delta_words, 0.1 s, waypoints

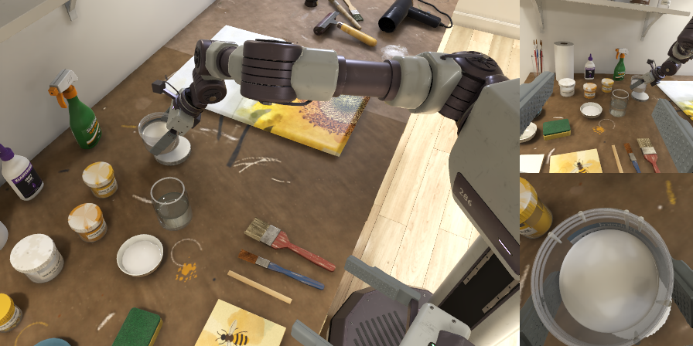R -266 758 746, -65 76 0, 0 0 100, 90. L 81 465 192, -77 7 63, 64 14 76, 104. Camera 832, 0 77 63, 100 1 0

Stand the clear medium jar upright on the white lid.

R right 12 down 21 away 17 tipaway 0 close 3 L near 1 tipaway 0
